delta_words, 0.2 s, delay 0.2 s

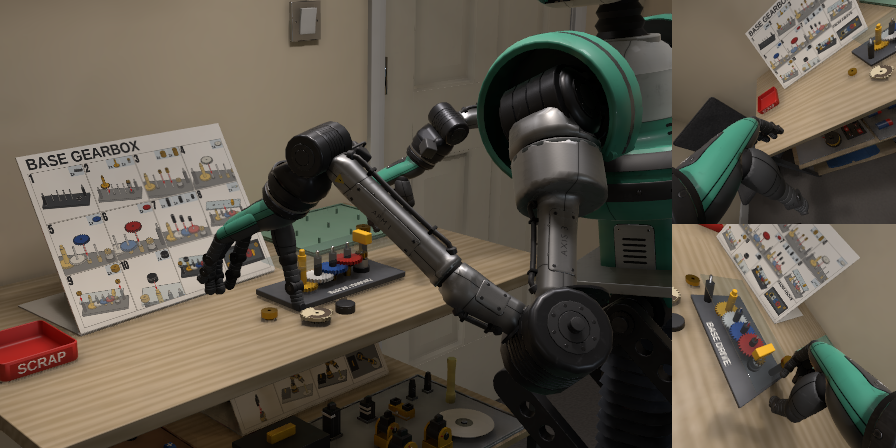R 94 490 1671, -1 100 0, -97 -1 26, 19, tips 15 21 124, 16 66 124, 7 44 74, -10 41 66, -22 39 60. L -94 406 1098, 0 100 0, 80 0 -59, 96, tips 15 12 123, 21 -106 124, 4 -106 125, -13 -107 122, -28 -104 102. Base. Camera 580, 0 28 96, 100 0 0

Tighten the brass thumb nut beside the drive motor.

R left 25 near 7 tipaway 0 open 3t500500500i499507501m500500499r500500500l500500500 L right 0
